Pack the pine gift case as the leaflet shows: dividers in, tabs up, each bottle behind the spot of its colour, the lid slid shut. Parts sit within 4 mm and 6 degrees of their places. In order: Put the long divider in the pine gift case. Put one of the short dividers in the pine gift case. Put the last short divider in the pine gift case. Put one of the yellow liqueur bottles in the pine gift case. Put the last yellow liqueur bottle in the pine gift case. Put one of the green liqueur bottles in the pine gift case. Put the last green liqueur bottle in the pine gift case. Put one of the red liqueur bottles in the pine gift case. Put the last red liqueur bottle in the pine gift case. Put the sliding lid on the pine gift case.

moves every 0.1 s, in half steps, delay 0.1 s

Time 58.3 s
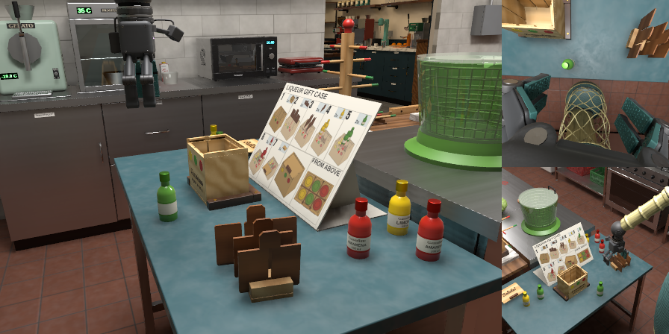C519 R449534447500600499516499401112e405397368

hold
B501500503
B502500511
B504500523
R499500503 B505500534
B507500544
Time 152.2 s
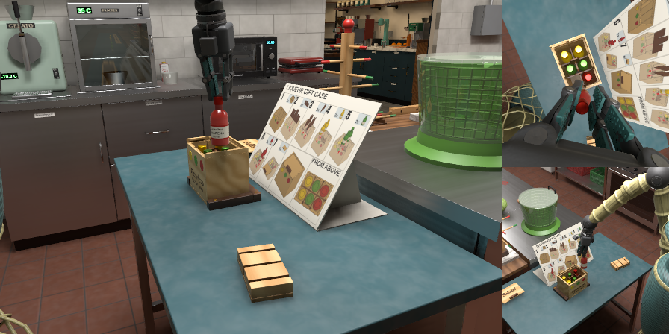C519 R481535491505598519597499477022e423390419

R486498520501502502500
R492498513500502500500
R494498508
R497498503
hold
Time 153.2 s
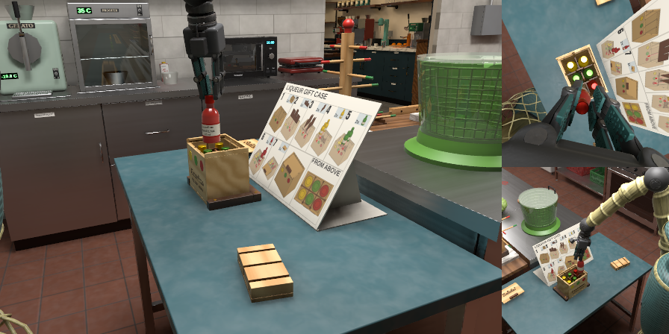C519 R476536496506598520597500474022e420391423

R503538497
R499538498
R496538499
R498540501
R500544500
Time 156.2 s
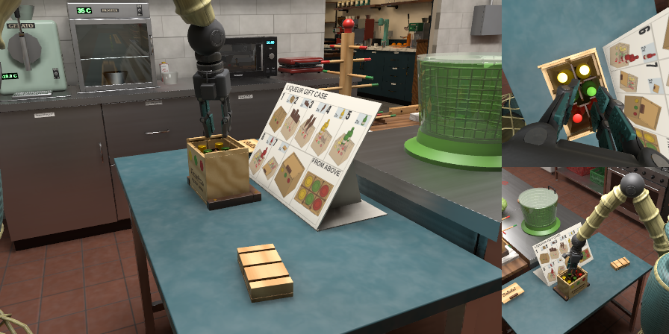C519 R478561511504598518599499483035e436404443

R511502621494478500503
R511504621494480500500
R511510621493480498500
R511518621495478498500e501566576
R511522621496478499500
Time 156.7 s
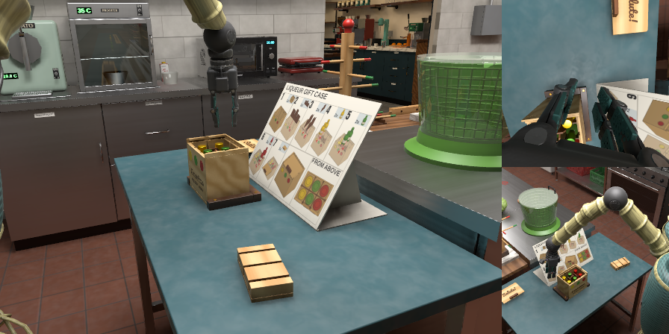C519 R481563544502599511600498504038e435418464

R511526619496478499500
R512532617496478499503
R512538617496478499500
R514542616495480498500
R512544610495480498500
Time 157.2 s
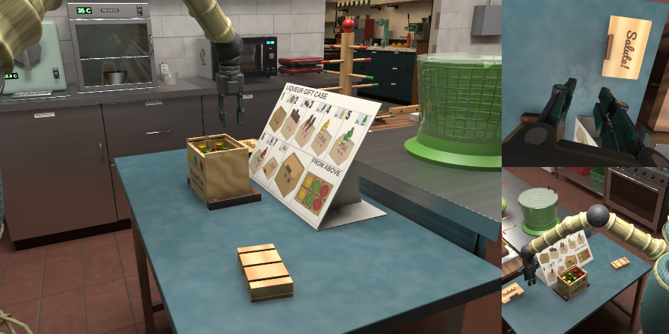C519 R483571577499600505597499524041e439441484

R512540604496480499500
R511534585497484499500
R508526563499488498500
R503516539499492498500
R502508525
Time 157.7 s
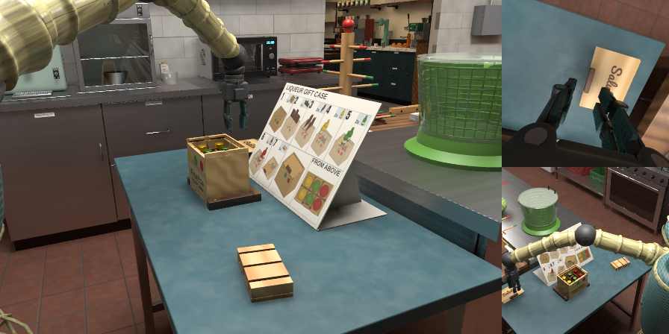C519 R485581600500600500592500539041e443471498

R505504513502498499500
R502502506
R501500504
hold
hold
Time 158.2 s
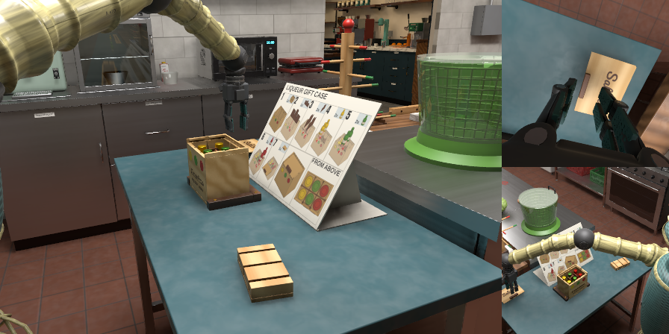C519 R485582603500600500592500540041e444477500

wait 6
R499500498
hold
hold
hold
R497516499500500500493
R497534499500498500487
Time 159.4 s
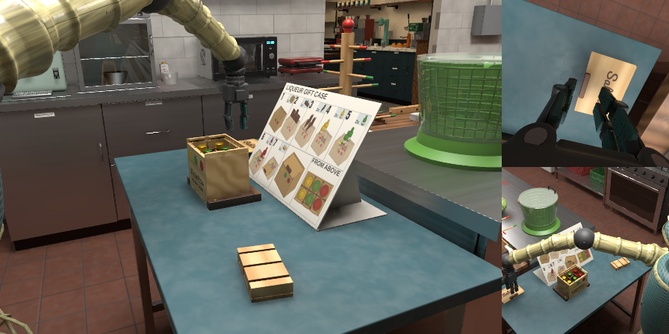C519 R486582602500600500592500540041e444477500

R496546499
R498546501
R497542499
R499534498
R499524498
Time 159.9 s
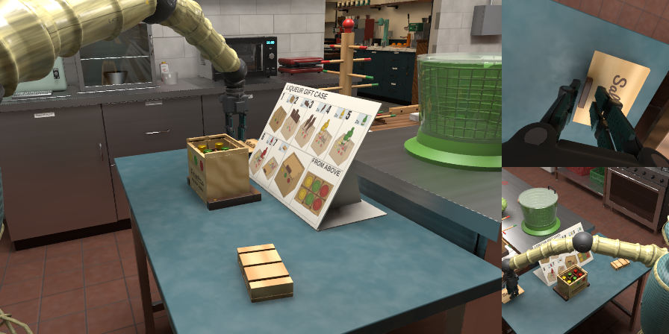C519 R485593602500600500591500541028e444483501

R500514500
R498506501
hold
R500500500500500500472
hold
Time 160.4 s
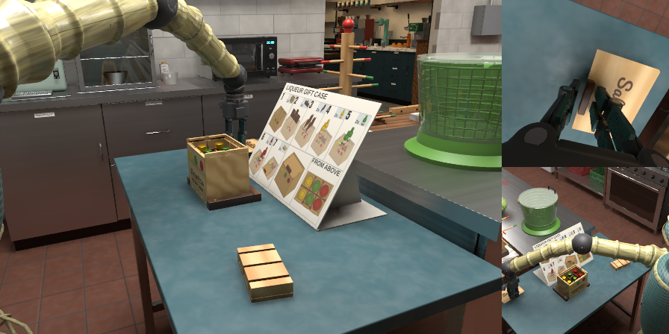C519 R485596602500600500591500541028e445486502

hold
hold
hold
hold
R497478499
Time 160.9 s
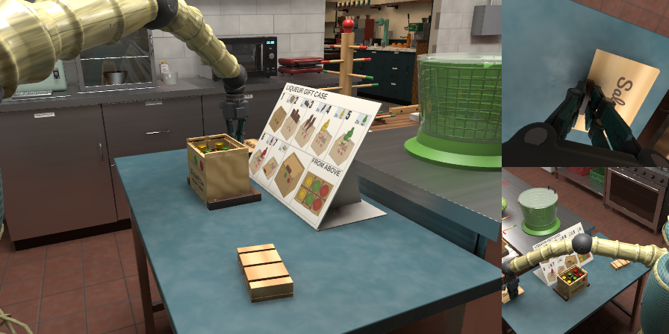C519 R485597602500600500591500541011e445486502

R494456494e486462496
R479446469
R458450443
R447448423498500501500e472378463
R439448413e484380450
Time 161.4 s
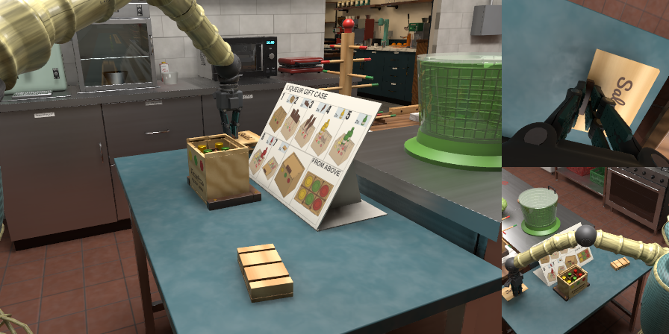C519 R479586594500600501591499541011e440470498

R436448408e481382445
R433448407
R433448407497500503500
R431448408
R436448408
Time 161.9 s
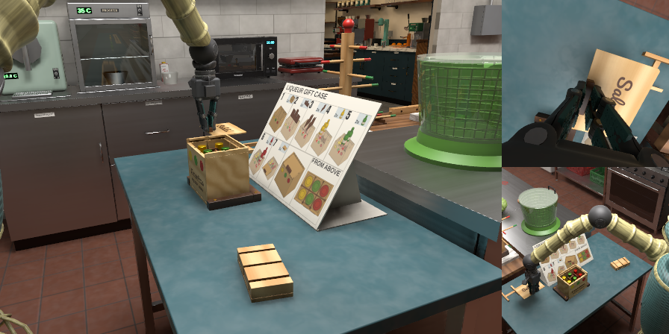C519 R462572569500600500591500541011e433438484

R435448406
R434450409
R434450409e453426434
R438456403497500503500e456432431
R442462397
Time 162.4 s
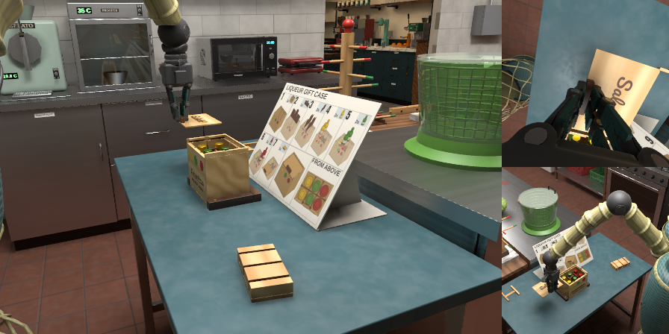C519 R445558543499600500591501541011e421416466

R451476392
R458488388
R469506384497500503500
R479520382
R491534386
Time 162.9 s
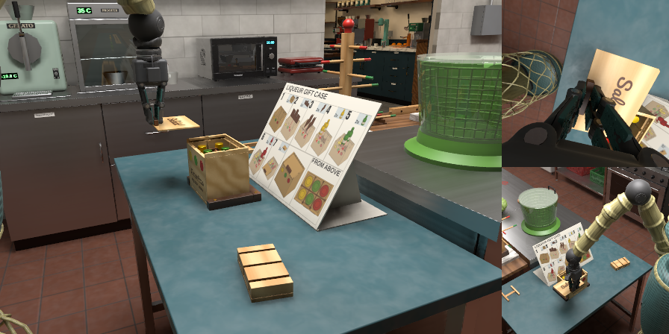C519 R435555513498600499591502541011e415401447

R499540396e515490478
R503536418e518496490
R505528441e516500497
R504520463e511502500
R503512478e504502501
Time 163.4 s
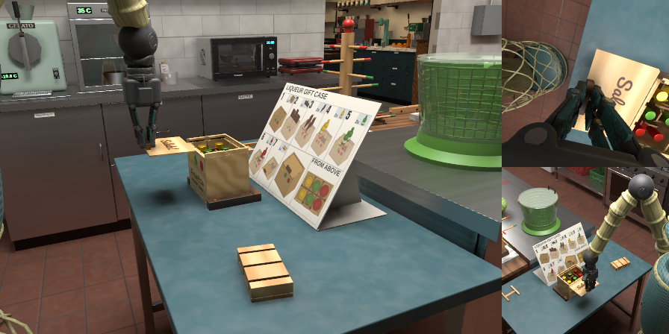C519 R435564490497600499591503541011e420398441

R500506487e502502499
R500502494
hold
hold
R500500500
hold
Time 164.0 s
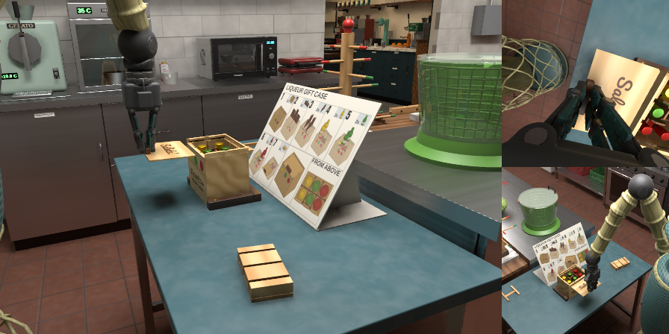C519 R435566488497600498591503541011e421399441

hold
R511500502
R522500507501500502500
R524500508
R521500505501498502500
R511502502
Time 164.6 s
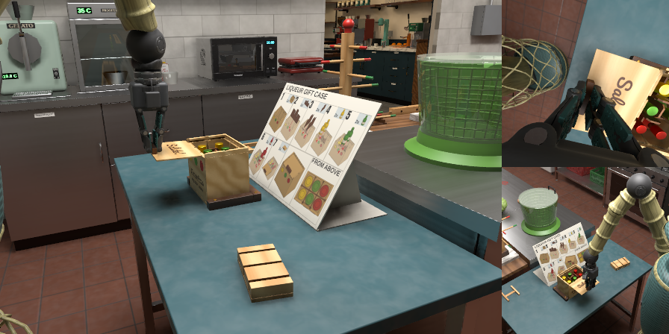C519 R440566489496600499591504541011e425399441

R505506502
R503508503
R503506503
R506502504500500500500
R512500504
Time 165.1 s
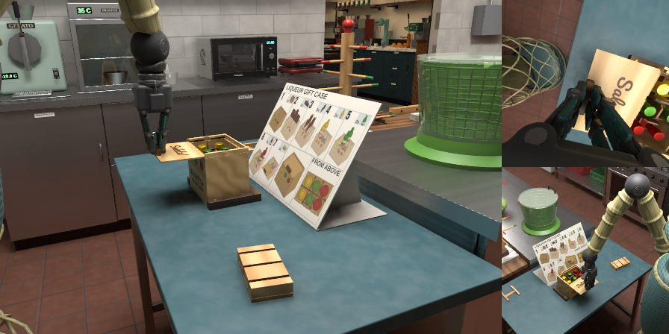C519 R441567490496600499591504541011e426401442

R522500507501500497500
R527502511
R531502515501500496500
R536500517
R538500518501502497500
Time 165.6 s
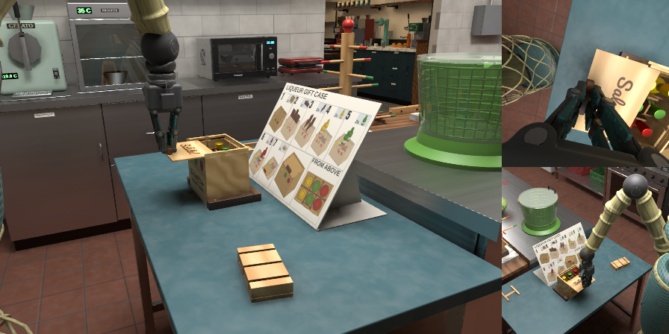C519 R448568493498600499591502542011e429402443

R540500518e516508509
R543500519501500497500e516508509
R543500519e521510505
R540500518e521510505
R537498514e518508504
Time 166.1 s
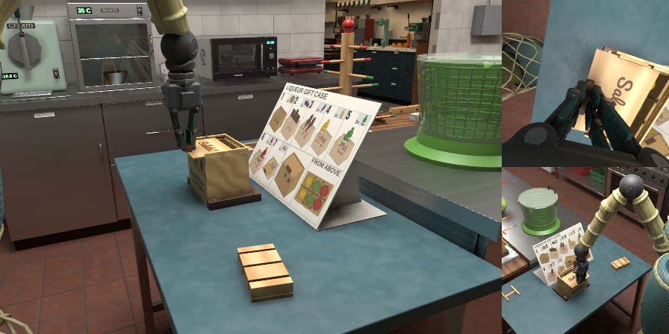C519 R459568498499600500591501541011e434404445

R527498511e514506504
R517500507e508506504
R510500505e503504501
R505498502e503502501
R503498501e501500502
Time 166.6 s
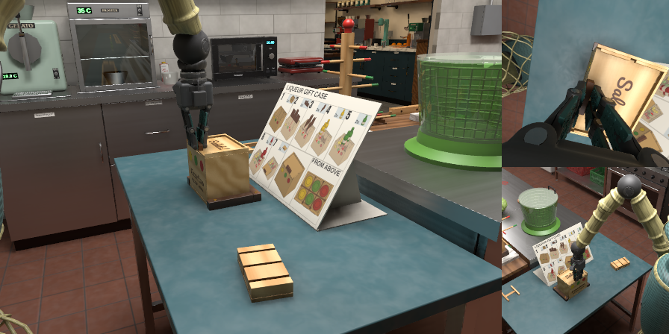C519 R465568501499600500591501541011e438406446

R503500501e501500502
Re498502501
hold
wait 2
R503498501500500500519
hold
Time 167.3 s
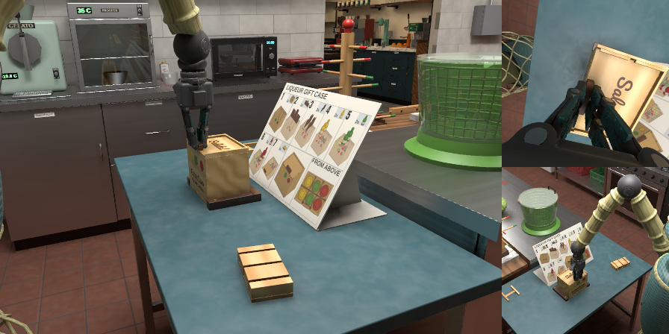C519 R465568501499600500591501541011e438406446

R503496501
R503492501502498499524
R503478501
R500460500500500500529
R495442498
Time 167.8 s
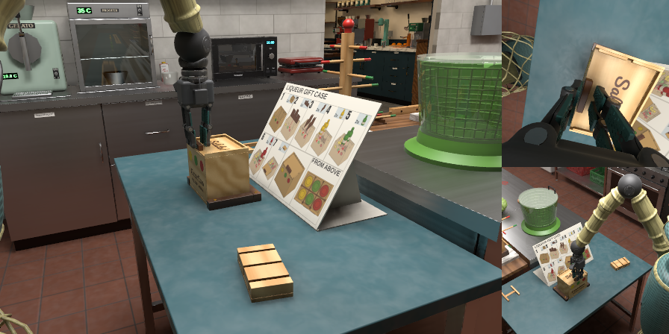C519 R466566501499600500591501542035e438405444

R490430497500500500509e461464455
R485424493e455462450
R480424492500500500505e460464446
R483438493
R488456496
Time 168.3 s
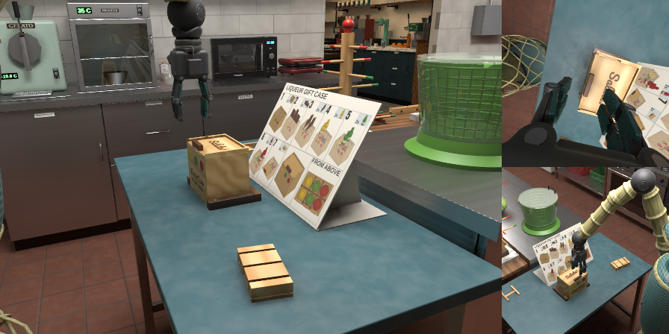C519 R463547500499600500591501541059e429396432

R493474498
R497484499
hold
R500498500
hold
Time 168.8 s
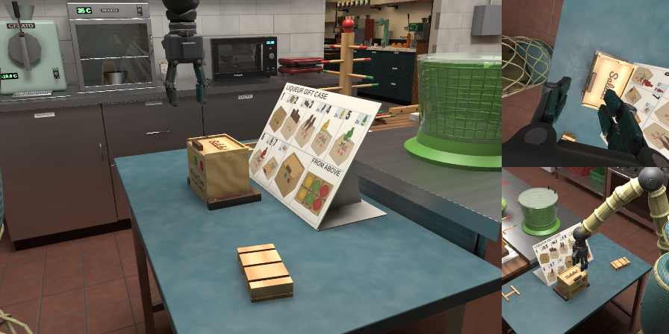C519 R461540499499600500591501541059e425393426

hold
hold
hold
hold
hold
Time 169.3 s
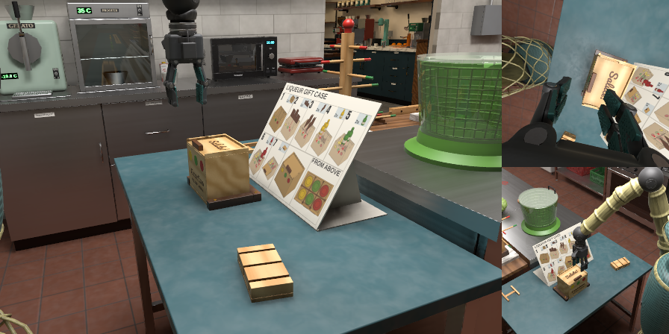C519 R461540499499600500591501541059e425393426

hold
hold
hold
hold
hold
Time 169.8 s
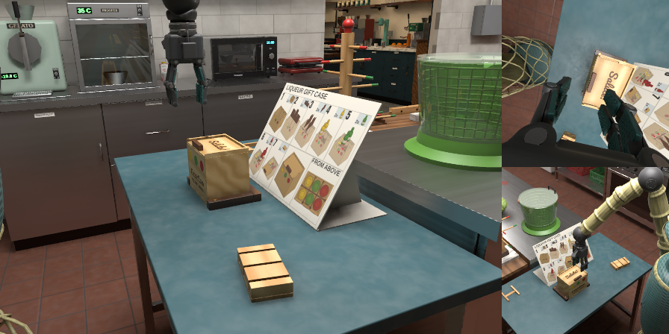C519 R461540499499600500591501541059e425393426

done
